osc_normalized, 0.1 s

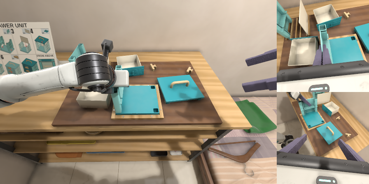R 419 -327 265, 40 58 -71, 82 -57 0, 128. L 519 89 129, 64 0 -76, 0 -100 0, 2. Base. Camera 149 -1 483, 67 -1 -74, -1 -100 0

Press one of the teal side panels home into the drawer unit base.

[0.000, 0.000, 0.000, 0.000, 0.000, 0.000, -1.00, 0.000, 0.000, 0.003, 0.000, 0.000, 0.000, 1.00, 0.000, 0.000, 0.000]
